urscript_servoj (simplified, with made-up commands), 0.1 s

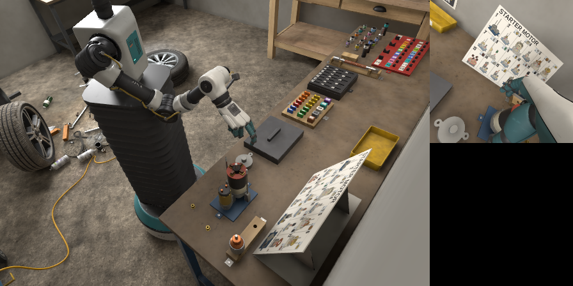R joints 33 -12 101 -29 -97 19, 543 -217 224, 3 -1 -100, 88 -48 3, 94, tips 15 -8 124, 24 101 125, 6 102 125, -10 40 66, -22 39 60. Torso joints 441. Base. Camera 705 -924 970, -24 64 -73, 96 26 -10
servoj([0.5764, -0.2090, 1.7564, -0.5132, -1.6947, 0.3231])
rq_move(5)
set_thumb([0.015, -0.008, 0.124])
set_index([0.024, 0.101, 0.125])
set_middle([0.006, 0.102, 0.125])
set_ring([-0.010, 0.040, 0.066])
set_little([-0.022, 0.039, 0.060])
set_torso([0.441])
set_base([0.000, 0.000, 0.0000])

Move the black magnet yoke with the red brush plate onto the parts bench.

servoj([0.6453, -0.1529, 1.6730, -0.6259, -1.7635, 0.5451])
rq_move(4)
set_thumb([0.015, -0.008, 0.125])
set_ring([-0.010, 0.040, 0.065])
set_little([-0.021, 0.039, 0.059])
set_base([0.000, 0.000, 0.0001])
